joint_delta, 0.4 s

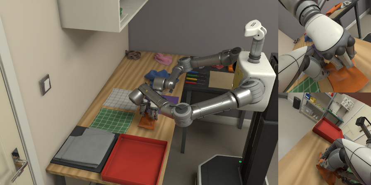R joints 64 29 -67 98 70 -54 -1, 614 81 63, 0 1 -100, 21 98 1, 0, tips 17 41 135, 25 57 136, 5 56 135, -12 53 132. L joints 67 33 -58 73 104 -71 -59, 694 57 63, 0 -1 -100, 21 98 -1, 0, tips 16 -36 134, 27 -48 134, 5 -51 135, -11 -51 132. Torso joints 681. Base. Camera 494 1594 1195, 13 -84 -53, -99 -15 0

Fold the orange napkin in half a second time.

R500500500500499500501501t504531486i496483492m500491495r500498499 L500500500499500500499500t503471489i493511495m500509496r500500500
